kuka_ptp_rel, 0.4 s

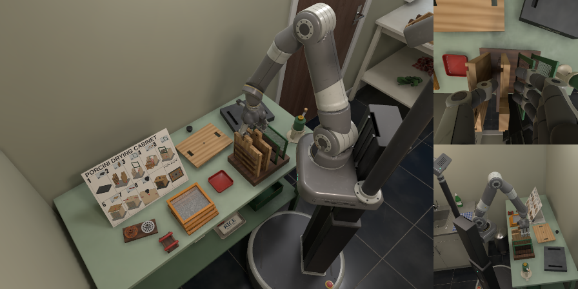R joints 48 25 10 134 -25 27 106, 346 -244 217, -3 -4 -100, -70 -71 5, 31, tips 0 -28 176, 30 27 178, 0 27 178, -30 27 178. Torso joints 982. Base. Camera 371 781 1357, 9 -63 -77, -99 -13 -1

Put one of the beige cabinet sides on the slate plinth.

GRIP(18.7)
SET_thumb({thumb_x 0.0, thumb_y 7.6, thumb_z -0.1})
SET_index({index_x 0.0, index_y -7.8, index_z -0.1})
SET_middle({middle_x 0.0, middle_y -7.8, middle_z -0.1})
SET_ring({ring_x 0.0, ring_y -7.8, ring_z -0.1})
